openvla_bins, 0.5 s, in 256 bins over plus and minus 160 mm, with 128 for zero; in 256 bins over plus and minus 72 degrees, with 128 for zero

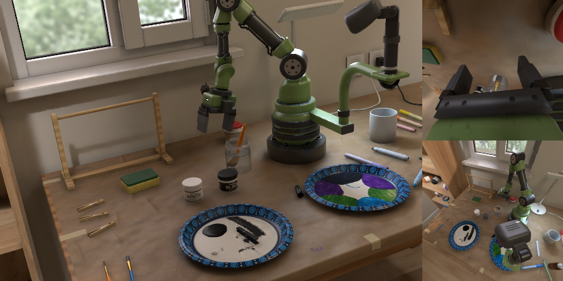R 12 -42 1513, -15 95 27, 78 -6 63, 90. Camera 1372, -9 -92 -37

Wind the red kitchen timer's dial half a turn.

144 119 142 137 164 125 243
